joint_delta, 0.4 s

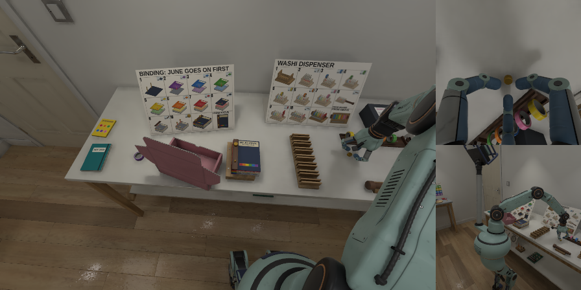R joints 39 53 76 7 42 -45, 466 -398 32, 5 -4 -100, 100 2 5, 27, tips 0 -22 133, 19 11 133, -19 10 132. Torso joints 287. Base. Head 0 56. Camera 43 209 726, 56 0 -83, -1 -100 0

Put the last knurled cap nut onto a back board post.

R498555433497548517501t500500500i500500500m500500500 B500500500 E500500
